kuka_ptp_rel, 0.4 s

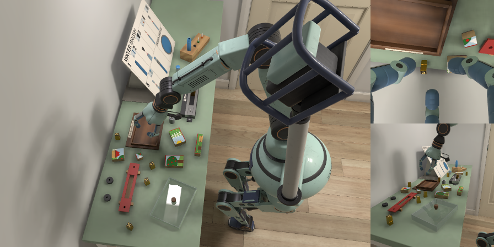R joints -16 6 115 -8 24 -58, 477 133 128, 40 10 -91, 15 97 17, 44, tips 0 -30 146, 26 15 146, -26 15 147. Torso joints 187. Base. Camera 100 804 1243, 17 -54 -82, -95 -30 0

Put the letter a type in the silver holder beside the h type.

PTP_REL {A1 -0.13, A2 0.06, A3 -0.06, A4 -0.26, A5 0.04, A6 0.33}
GRIP(43.9)
SET_base({forward 10.2, left 12.7, turn_left 0.01})
